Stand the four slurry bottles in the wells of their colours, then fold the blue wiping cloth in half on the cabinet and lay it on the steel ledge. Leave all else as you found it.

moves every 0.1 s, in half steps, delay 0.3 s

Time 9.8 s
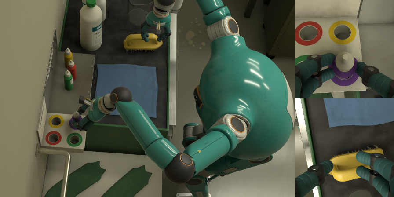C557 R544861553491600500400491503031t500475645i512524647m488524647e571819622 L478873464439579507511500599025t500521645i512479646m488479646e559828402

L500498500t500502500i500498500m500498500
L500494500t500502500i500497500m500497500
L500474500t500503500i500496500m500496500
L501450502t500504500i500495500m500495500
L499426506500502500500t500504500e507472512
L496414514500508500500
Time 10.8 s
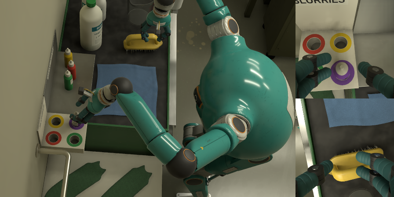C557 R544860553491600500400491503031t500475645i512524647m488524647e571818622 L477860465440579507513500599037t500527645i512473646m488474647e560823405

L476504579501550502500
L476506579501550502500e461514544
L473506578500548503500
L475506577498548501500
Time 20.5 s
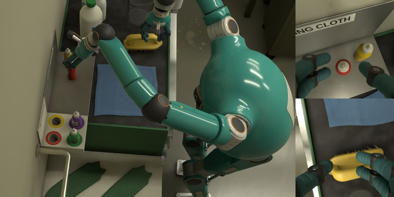C557 R544861553491600500400491503031t500475645i512524647m488524647e571819622 L468858518452586519537500593039t500529646i512472647m488473647e541822450

L500548500
L501528502
hold
L500500500
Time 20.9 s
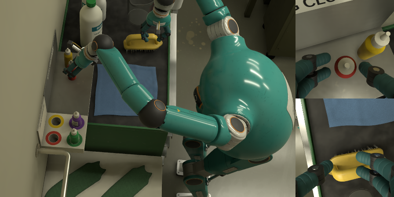C557 R544861553491600500400491503031t500475645i512524647m488524647e571819622 L467871518452586519537500593039t500529646i512472647m488473647e539825447

hold
Lt500496500i500505500m500504500
Lt500495500m500505500
Lt500495500i500505500m500505500
Lt500495500i500505500m500505500
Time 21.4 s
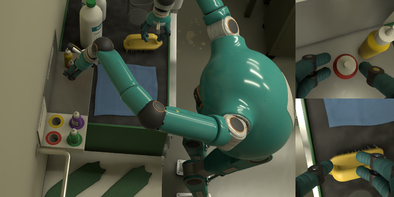C557 R544861553491600500400491503031t500475645i512524647m488524647e571819622 L468873518452586519537500593039t500529646i512472647m488473647e538827446

Lt500495500i500505500m500505500
Lt500495500i500505500m500505500
Lt500498499i500501499m500502499
Lt500494498i500504499m500504499
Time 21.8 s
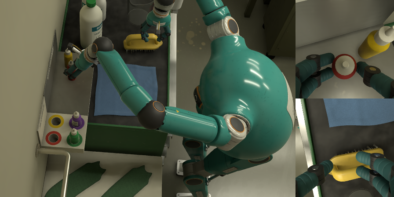C557 R544861553491600500400491503031t500475645i512524647m488524647e571819622 L468873518452586519537500593029t500524646i512478647m488478647e538827446

Lt500491496i500506497m500506497
Lt500489496i500508497m500508497
L500496500
L500476500i500508498m500508498
L499452493
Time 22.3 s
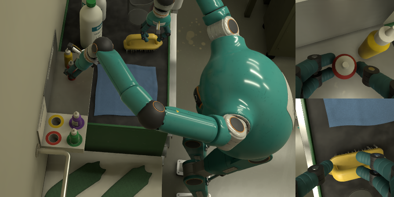C557 R544861553491600500400491503031t500475645i512524647m488524647e571819622 L468873518452586519537500593026t500522645i512479647m488479647e538827446

L496442467500494500500
L493444437500488500500
L488464412500484500500
L486488400500482500500
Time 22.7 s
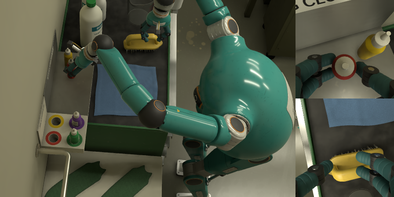C557 R544861553491600500400491503031t500475645i512524647m488524647e571819622 L467868518452586519537500593025t500521645i512480646m488479646e539825446

L485500396500482500500e518496439
L485500396500482500500
L487498398497480500500
L487500395497480500500
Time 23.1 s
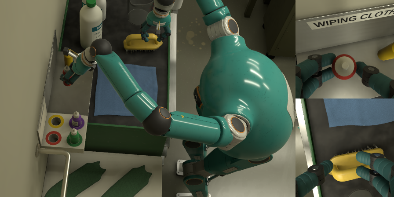C557 R544861553491600500400491503031t500475645i512524647m488524647e571819622 L465860500450586514526500596025t500521645i512480646m488480646e542823437

L485500396500482500500
L485500396500482500500
L487500398500480500500
L488502402500482500500e518504465
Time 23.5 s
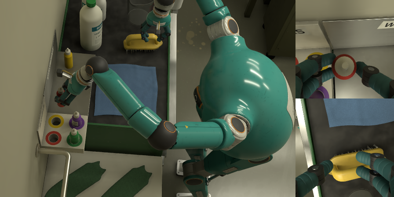C557 R544861553491600500400491503031t500475645i512524647m488524647e571819622 L462860478449586506512500599025t500521645i512480646m488480647e547823425

L490510421500486500500e514502473
L493514449500490500500
L496512475
hold
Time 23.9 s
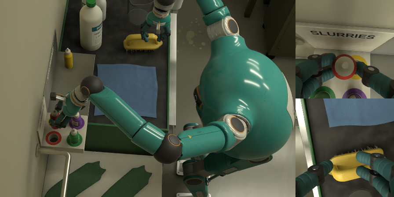C557 R544861553491600500400491503031t500475645i512524647m488524647e571819622 L459860455448586499499500600025t500521645i512480646m488480647e551825415

hold
hold
hold
L500508500
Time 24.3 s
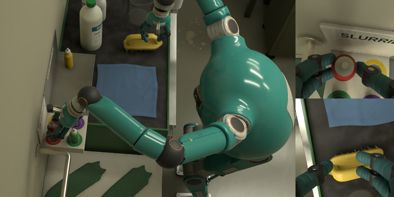C557 R544861553491600500400491503031t500475645i512524647m488524647e571819622 L458863448449586497494500600025t500521645i512480646m488480647e552826413

L500520500497500500500
L502530499
L501536502
L500538500
L500534500
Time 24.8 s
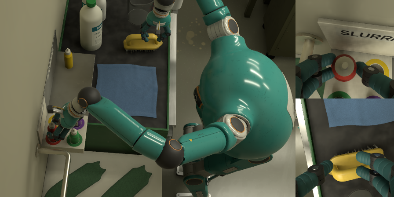C557 R544861553491600500400491503031t500475645i512524647m488524647e571819622 L458865448449586496494501600025t500521645i512480646m488480647e551826412

L500520500
hold
L500502500502500499500
hold
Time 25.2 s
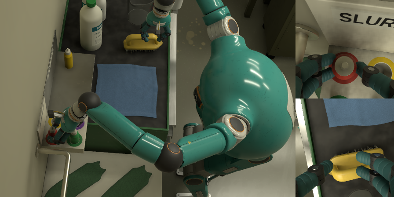C557 R544861553491600500400491503031t500475645i512524647m488524647e571819622 L458873448449586496494501600025t500521645i512480646m488480647e551829411

hold
L501500502t500493498i500506498m500506498
L501498502t500498499i500502499m500502499
L500498500t500501500i500499500m500499500
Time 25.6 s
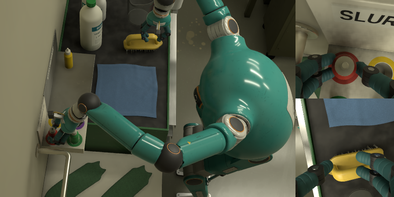C557 R544861553491600500400491503031t500475645i512524647m488524647e571819622 L458873448449586496494501600025t500521645i512480646m488480646e551829410

L500492500t500502500i500498500m500498500
L500468500t500503500i500497500m500497500
L500442503t500504500i500496500m500496500
L500418510500502500500t500505500i500495500m500495500
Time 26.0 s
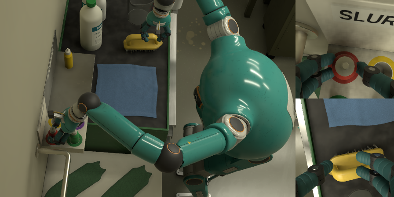C557 R544861553491600500400491503031t500475645i512524647m488524647e571819622 L458873448449586496494501600027t500523645i512479646m488479646e551829410

L502410524500504500500
L504434559500510500500t500502500
L506470590498516501500e486478547
L504492607498518501500e485484551
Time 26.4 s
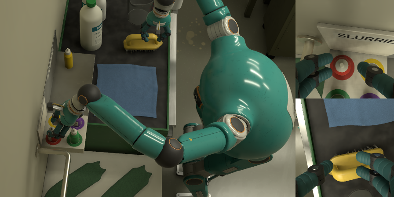C557 R544861553491600500400491503031t500475645i512524647m488524647e571819622 L459859450449586497495500600036t500527645i512475646m488474647e551826413

L506500613500520500500e480492552
L508504612502520499500e479496553
L507504610500520500500e481498556
L505506609500520500500e482500561
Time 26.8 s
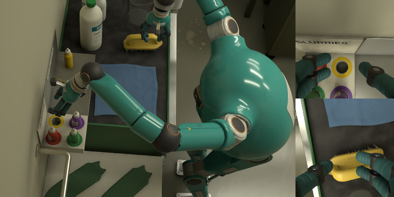C557 R544861553491600500400491503031t500475645i512524647m488524647e571819622 L459853466449586502505501600039t500528645i512473647m488473647e548821423

L505504611501522502500
L507502610501520502500
L507504610500520500500
L505504609500520500500
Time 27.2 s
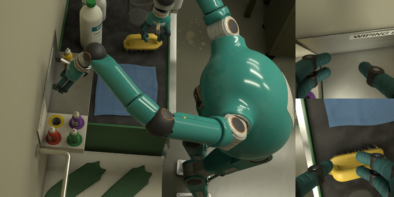C557 R544861553491600500400491503031t500475645i512524647m488524647e571819622 L461854494450586511522501598039t500528645i512473647m488473647e544821436

L506504606500520500500
L507504597503518500500
L506502580501514502500
L502502547500508500500
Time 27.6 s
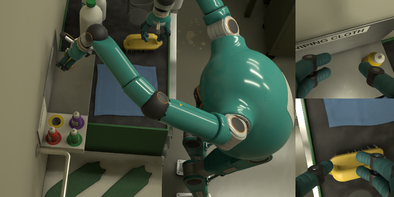C557 R544861553491600500400491503031t500475645i512524647m488524647e571819622 L462854518452586518537501593039t500528645i512473647m488473647e540822453

hold
hold
hold
L500520500501500502500
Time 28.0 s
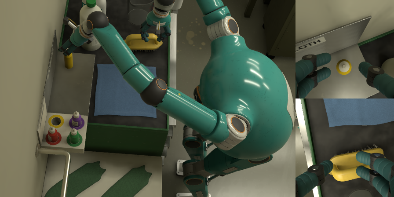C557 R544861553491600500400491503031t500475645i512524647m488524647e571819622 L463855532454586522545500590039t500528645i512473647m488473647e540825467

L500542500
L499558498
L497566500
L500560500
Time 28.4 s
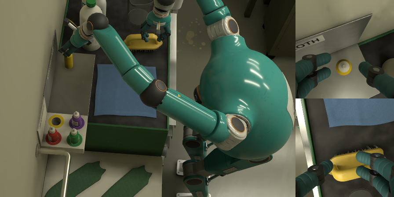C557 R544861553491600500400491503031t500475645i512524647m488524647e571819622 L463858532454586523545500589039t500528645i512473647m488473647e540825466

L500550500e494510487
L500526500
hold
hold
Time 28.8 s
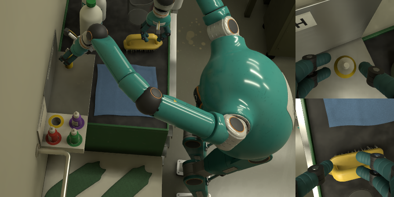C557 R544861553491600500400491503031t500475645i512524647m488524647e571819622 L463869532454586523544500590039t500528645i512473647m488473647e537830461

L500500500
Lt500496500i500504500m500504500
Lt500495500i500505500m500505500
Lm500505500
Lt500495500i500505500m500505500
Lt500495500i500505500m500505500
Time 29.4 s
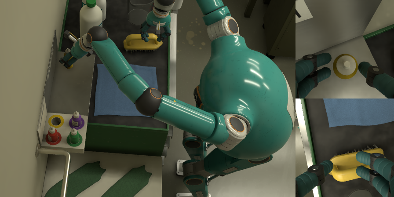C557 R544861553491600500400491503031t500475645i512524647m488524647e571819622 L463873532454586523545500590038t500528645i512473647m488473647e537830460

Lt500498500i500505500m500505500
Li500501500m500501500
Lt500495498i500503499m500503499
Lt500490497i500505498m500505498
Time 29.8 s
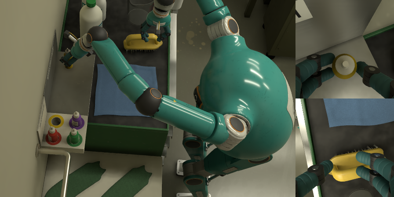C557 R544861553491600500400491503031t500475645i512524647m488524647e571819622 L463873532454586523545500590028t500523646i512479647m488478647e537830460

Lt500489496i500507497m500507497
L500496500t500489497i500508498m500508498
L500478500m500508498
L501454494
L499442470500492500500
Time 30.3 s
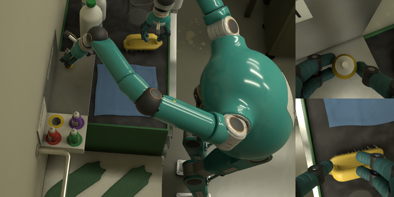C557 R544861553491600500400491503031t500475645i512524647m488524647e571819622 L463873532454586523545500590025t500522645i512480647m488480647e537830460

L498442443500480500500
L494462420500472500500
L494486407500468500500
L492498398500466500500
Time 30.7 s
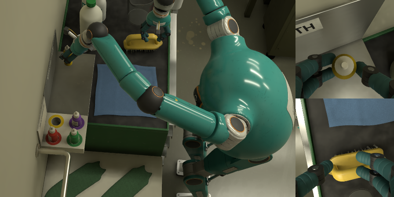C557 R544861553491600500400491503031t500475645i512524647m488524647e571819622 L463865529453586522543500590025t500521645i512480647m488480647e538827460

L494498400500466500500
L493498403500466500500
L493498403499466498500
L492500401499466498500e516490459
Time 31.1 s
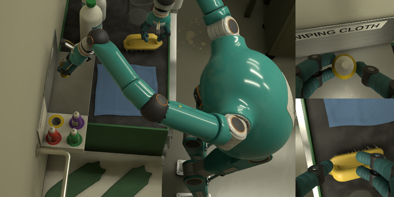C557 R544861553491600500400491503031t500475645i512524647m488524647e571819622 L462860513450586512524500597025t500521645i512480647m488480647e540822449

L494500400500466500500e517490458
L494498400500466500500e515494462
L493500405500466500500
L495508427500474500500
